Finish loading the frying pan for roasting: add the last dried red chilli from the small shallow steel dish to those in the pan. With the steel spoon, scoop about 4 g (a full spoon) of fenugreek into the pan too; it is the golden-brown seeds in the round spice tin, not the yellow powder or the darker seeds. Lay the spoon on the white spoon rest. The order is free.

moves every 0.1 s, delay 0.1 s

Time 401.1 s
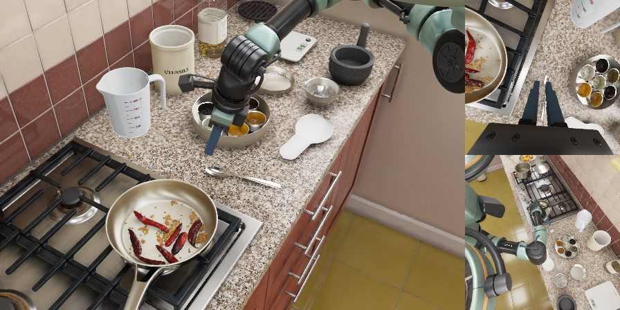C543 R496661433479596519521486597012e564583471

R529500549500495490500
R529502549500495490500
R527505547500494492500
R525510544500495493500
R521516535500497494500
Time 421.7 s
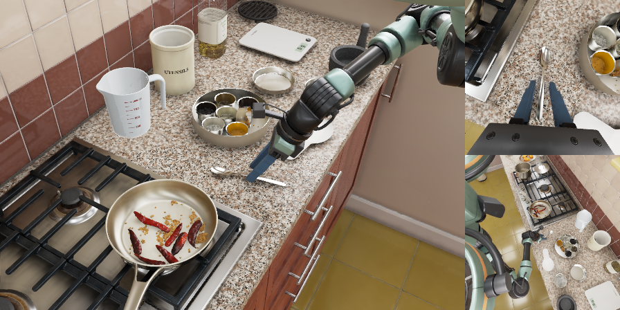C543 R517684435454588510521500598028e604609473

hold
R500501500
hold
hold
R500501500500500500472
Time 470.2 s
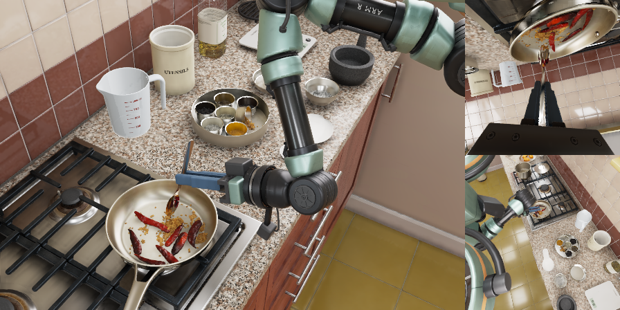C543 R484649398417532545446469422008e522571420

R506500496506500508500e495512472
R502500498503500504500e498506485
hold
hold
hold
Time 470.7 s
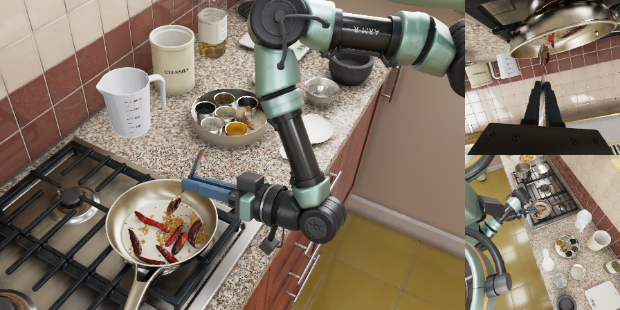C543 R486649396414520547449469420008e520578408

hold
hold
hold
hold
hold
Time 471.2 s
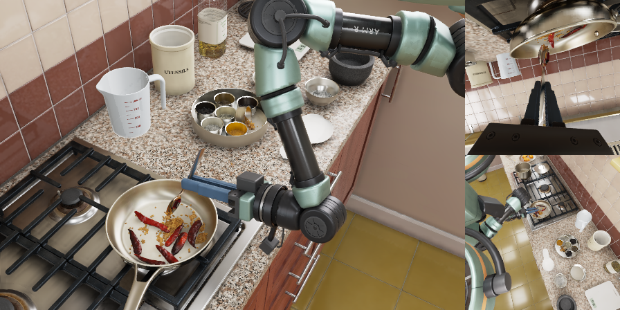C543 R486649396414520547449469420008e520578408

hold
hold
hold
hold
hold
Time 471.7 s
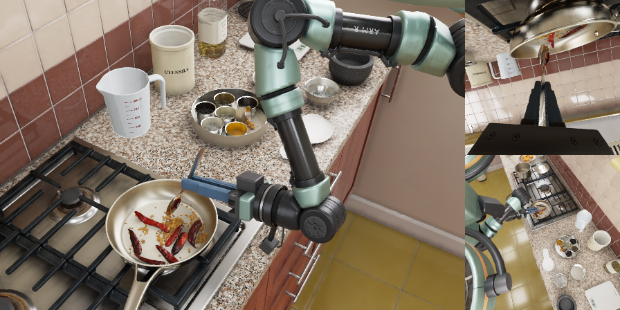C543 R486649396414520547449469420008e520578408

hold
hold
hold
hold
hold
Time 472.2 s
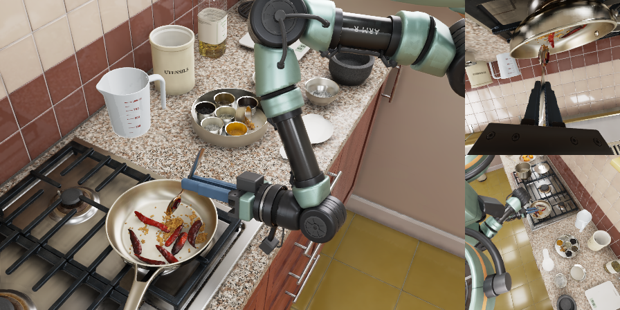C543 R486649396414520547449469420008e520578408

hold
hold
hold
hold
hold
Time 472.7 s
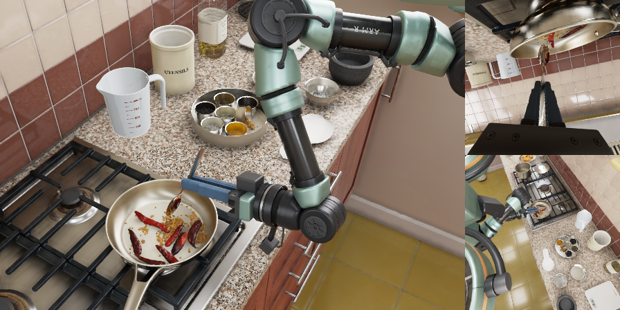C543 R486649396414520547449469420008e520578408

hold
R501498502498503500500
R503497504495507501500e500495501
R505495508491512502500e501494500
R507494510488517503500e501492503
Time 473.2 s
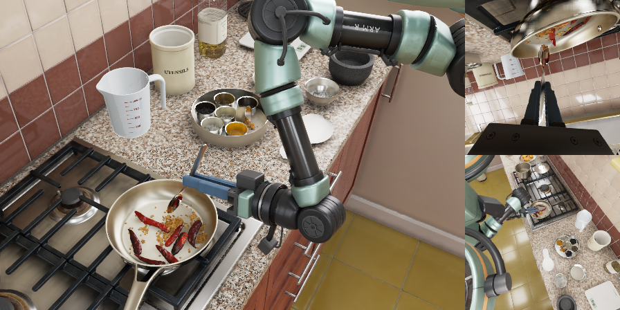C543 R486648397418522552443465426008e520577409

R510492513483523503500e502490510
R513490515479528504500e504483511
R515491517478531504500e507474508
R517494517478531504500e508478517
R522498523477531505500e510487534
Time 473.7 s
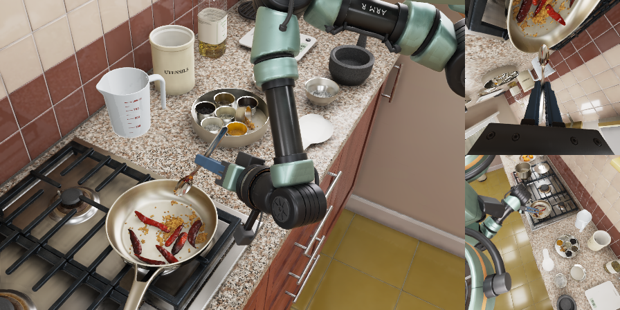C543 R493644405448541575422442478008e522568413

R526504531477532505500
R527506534477531504500
R527507533477531504500
R526507531478531504500
R525506530478531504500e542504558
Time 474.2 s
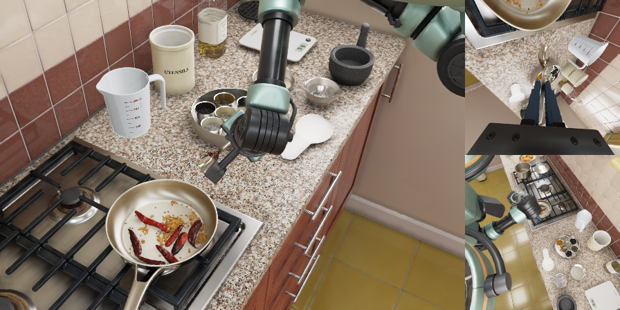C543 R507646422489572569436442550008e532563438

R524505529477532504500e551507558
R524505529477531504500
R525506533479529504500
R525508536481527504500
R524510539485522503500
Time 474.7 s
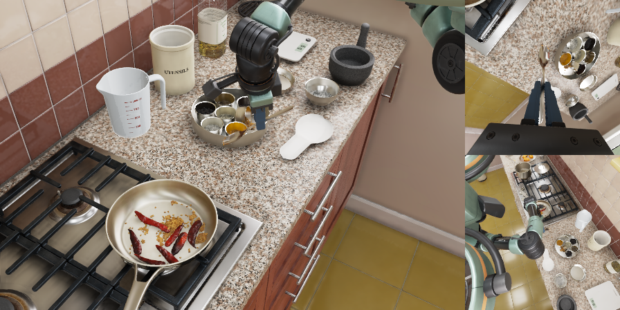C543 R521649439512594531484471594008e561566467

R524511540489516502500
R523511540491512502500
R523511540492511502500
R523512540493511501500
R521512539494510500500
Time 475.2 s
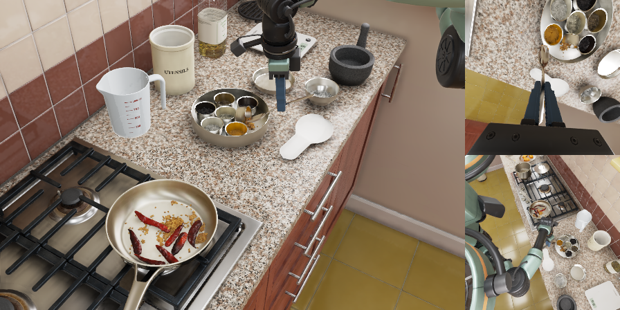C543 R534655460513599507513491599008e593571476

R515514534494508499500
R508517528494507497500
R497519518496504494500
R488519509498501493500
R487518504
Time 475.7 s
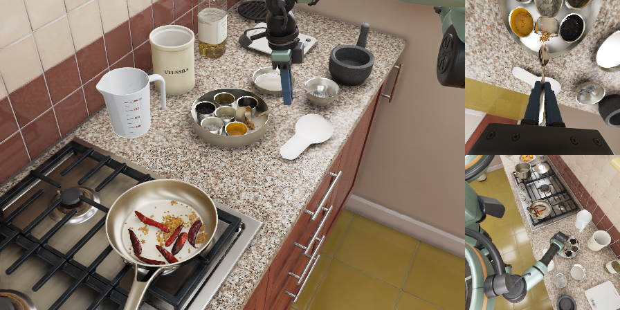C543 R538664475519598495525500597008e599579477

R490517503
R492514503501500503500
R492511503502500505500
R492507502502500506500
R493505502502500507500
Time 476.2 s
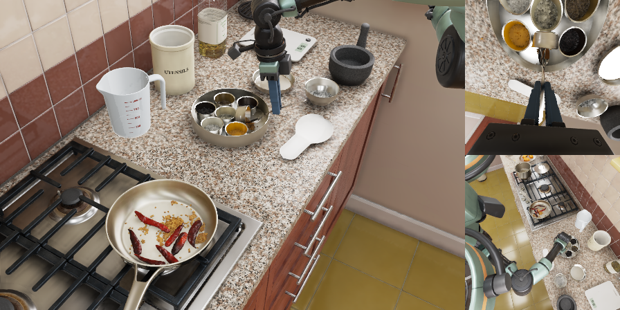C543 R533672477517598496525500597008e593584477

R494504502501500507500
R495503501502500508500
R499503499503500512500
R502502499504500516500
R504500498504500516500e542507494
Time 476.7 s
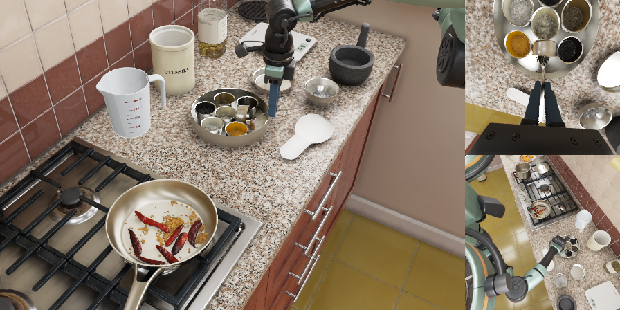C543 R531674477498600501525500597008e601585477

R505499498504500516500
R508500497503500513500
R513501496502500509500
R516500496502500508500
R517499496502500509500
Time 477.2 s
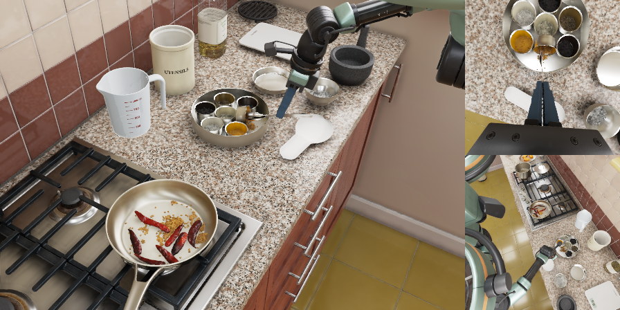C543 R536674476474596507525500597002e622589472

R514496496502500512500
R510493497503500513500
R505493498503500510500
R501494500502500507500
hold
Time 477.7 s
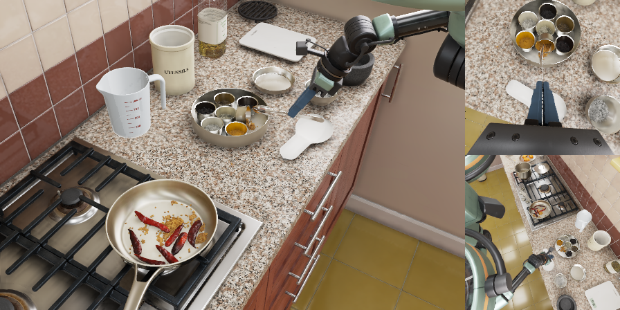C543 R541671474455588512526500597002e641592461

R500499500
hold
R500500500
hold
hold
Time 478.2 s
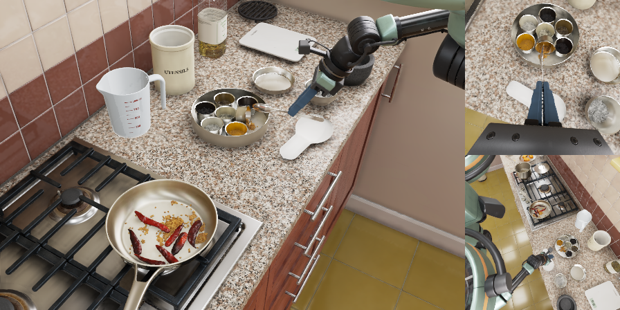C543 R541671474453588512525500597002e642592460

hold
hold
hold
hold
hold
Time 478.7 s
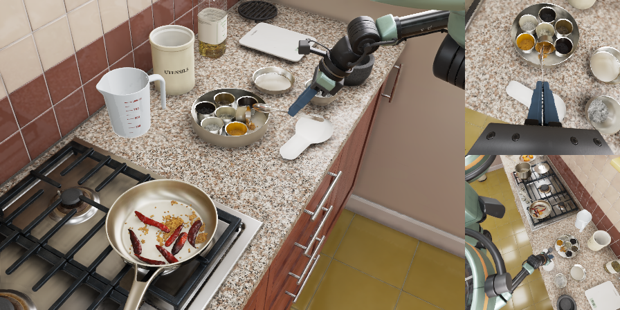C543 R541671474453588512526500597002e642592460

hold
hold
hold
hold
hold
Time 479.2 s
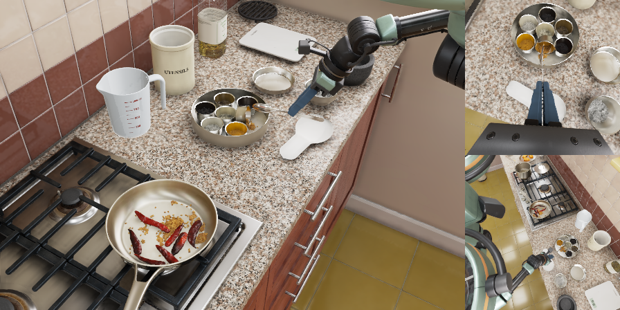C543 R541671474453588512526500597002e642592460

hold
hold
hold
hold
hold
